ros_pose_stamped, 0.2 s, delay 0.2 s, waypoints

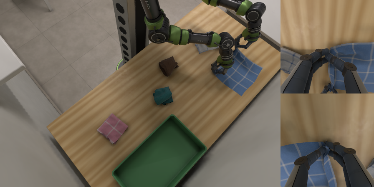R 522 18 797, -2 0 -100, -98 19 2, 0, tips 0 -11 146, 12 6 147, -12 5 147. L 537 223 844, -10 3 -99, 97 -21 -10, 0, tips 0 3 144, 12 -3 146, -12 -1 146. Base. Camera 454 -661 1750, -20 26 -94, 78 63 1
right_pose: {position: {x: 0.5216, y: 0.0179, z: 0.7972}, orientation: {x: 0.635, y: -0.772, z: -0.007, w: 0.005}}
right_gripper: {position: 0.0000}
right_thumb: {thumb_x: 0.0000, thumb_y: -0.0113, thumb_z: 0.1455}
right_index: {index_x: 0.0115, index_y: 0.0057, index_z: 0.1470}
right_middle: {middle_x: -0.0115, middle_y: 0.0049, middle_z: 0.1472}
left_pose: {position: {x: 0.5366, y: 0.2231, z: 0.8443}, orientation: {x: -0.777, y: -0.627, z: 0.031, w: 0.042}}
left_gripper: {position: 0.0000}
left_thumb: {thumb_x: 0.0000, thumb_y: 0.0025, thumb_z: 0.1437}
left_index: {index_x: 0.0115, index_y: -0.0033, index_z: 0.1464}
left_middle: {middle_x: -0.0115, middle_y: -0.0006, middle_z: 0.1456}
base: {forward: 0.0000, left: 0.0000, turn_left: 0.000}

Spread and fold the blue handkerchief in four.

right_pose: {position: {x: 0.5219, y: 0.0169, z: 0.7916}, orientation: {x: 0.635, y: -0.772, z: -0.010, w: 0.009}}
right_gripper: {position: 0.0006}
right_thumb: {thumb_x: 0.0000, thumb_y: -0.0072, thumb_z: 0.1454}
right_index: {index_x: 0.0115, index_y: -0.0003, index_z: 0.1470}
right_middle: {middle_x: -0.0115, middle_y: 0.0003, middle_z: 0.1470}
left_pose: {position: {x: 0.5368, y: 0.2230, z: 0.8441}, orientation: {x: -0.776, y: -0.629, z: 0.029, w: 0.042}}
left_gripper: {position: 0.0003}
left_thumb: {thumb_x: 0.0000, thumb_y: -0.0189, thumb_z: 0.1303}
left_index: {index_x: 0.0115, index_y: 0.0149, index_z: 0.1363}
left_middle: {middle_x: -0.0115, middle_y: 0.0158, middle_z: 0.1363}
base: {forward: 0.0002, left: 0.0002, turn_left: -0.001}
